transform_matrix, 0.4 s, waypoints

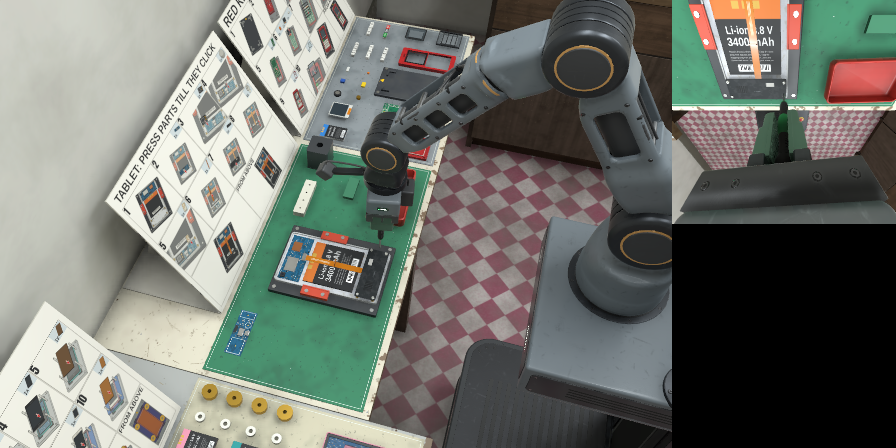R 456 -10 123, 1 0 -100, 20 -98 0, 13. Base. Camera 294 742 1121, 19 -57 -80, -96 -30 -1
matrix: 0.980 0.197 0.007 0.456 0.197 -0.980 0.002 -0.010 0.008 -0.001 -1.000 0.123; gripper: 0.013
base: 0.000 0.000 0.000

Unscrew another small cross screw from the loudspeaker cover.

matrix: 0.731 -0.683 0.004 0.448 -0.683 -0.731 0.003 -0.010 0.001 -0.005 -1.000 0.124; gripper: 0.007
